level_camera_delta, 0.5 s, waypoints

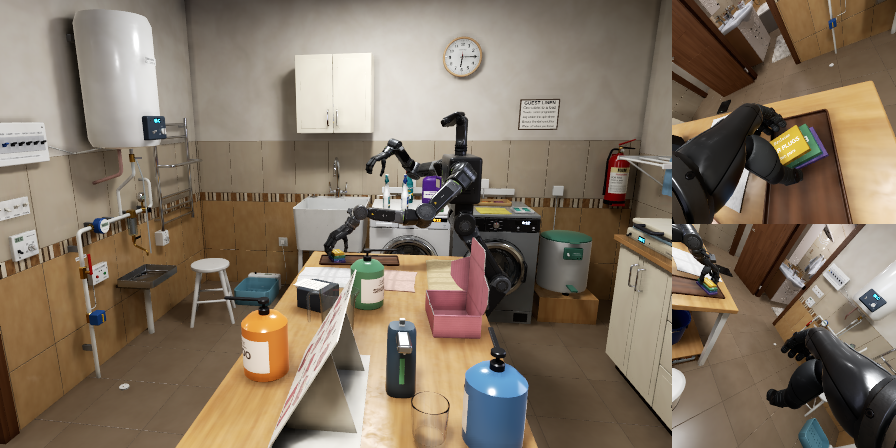R 237 324 2712, -22 97 -13, -83 -26 -49, 64, tips 15 7 124, 21 87 125, 4 86 125, -12 88 121, -27 89 109. L -3 623 2087, -5 99 12, 96 2 29, 74, tips 15 -2 125, 21 -91 126, 4 -91 125, -13 -92 122, -28 -94 107. Base. Camera 1537, 0 23 97, 100 1 0

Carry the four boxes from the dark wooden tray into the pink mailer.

R500500500t500500500i500501500m500500500r500500500l499500500 L504535500500500500499t500500500i500501500m500500500r500500500l500500500 B500500500
